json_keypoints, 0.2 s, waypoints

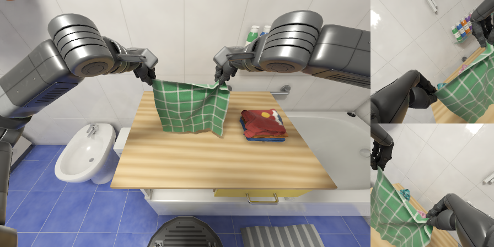R 497 -111 1144, 32 8 -94, 91 24 33, 0, tips 14 40 126, 23 52 126, 3 52 127, -12 47 122, -27 49 110. L 496 112 1142, 33 -9 -94, -91 23 -34, 0, tips 13 -41 125, 22 -51 126, 4 -47 125, -13 -47 122, -28 -49 109. Base. Head 0 45. Camera 97 0 1373, 67 0 -74, 0 -100 0
{"right": {"points": [458.1, -121.5, 1257.5, 487.8, -113.9, 1141.1, 506.0, -109.0, 1147.8], "thumb": [14.2, 40.1, 126.1], "index": [23.0, 51.7, 126.1], "middle": [3.5, 51.7, 126.5], "ring": [-12.3, 46.7, 121.8], "little": [-27.2, 48.8, 109.6]}, "left": {"points": [456.3, 122.9, 1254.6, 486.7, 114.4, 1138.4, 505.0, 109.9, 1145.2], "thumb": [13.3, -40.9, 125.0], "index": [22.2, -50.9, 125.9], "middle": [4.1, -47.3, 124.9], "ring": [-12.5, -46.8, 121.7], "little": [-27.8, -49.0, 109.5]}, "base": [0.0, 0.0, 0.000], "head": [0.002, 0.784]}

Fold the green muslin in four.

{"right": {"points": [457.6, -121.7, 1256.6, 487.2, -114.0, 1140.1, 505.4, -109.2, 1146.8], "thumb": [16.4, 58.5, 120.1], "index": [20.4, 40.1, 122.1], "middle": [4.2, 46.1, 123.9], "ring": [-12.1, 47.2, 121.8], "little": [-27.1, 48.8, 109.6]}, "left": {"points": [455.5, 123.2, 1255.6, 485.9, 115.3, 1139.3, 504.1, 110.6, 1146.1], "thumb": [15.9, -52.0, 121.7], "index": [20.7, -43.0, 123.1], "middle": [3.8, -46.7, 124.5], "ring": [-12.5, -47.0, 121.6], "little": [-27.7, -49.8, 109.4]}}
